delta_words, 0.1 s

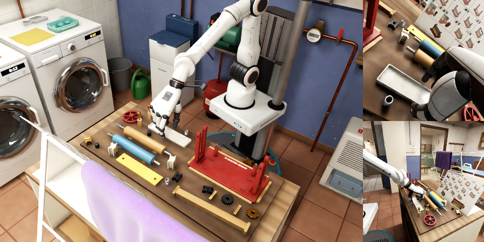R -35 867 983, 0 100 -1, -60 0 -80, 37, tips 21 26 176, 21 107 178, 9 62 106, -14 57 94, -31 56 85. Base. Camera 909, 2 64 77, 100 -2 0

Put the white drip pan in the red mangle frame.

R down 9 tipaway 0 open 1t499500500i500500500m500500500r500500501l500500500 B500500500
